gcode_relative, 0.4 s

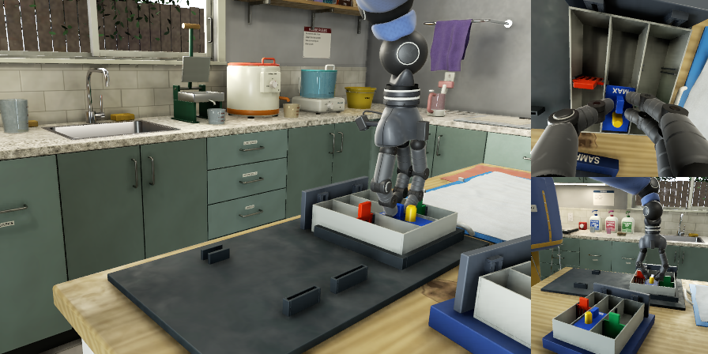R 930 -27 87, 7 1 -100, 91 40 7, 18, tips 0 -21 176, 15 19 178, -15 20 178. Camera 415 -683 333, 35 90 -25, 93 -36 2

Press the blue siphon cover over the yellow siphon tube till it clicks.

G91 G1 X0.3 Y-0.6 Z44.0 A0.0 B0.0 C0.0 S18.9
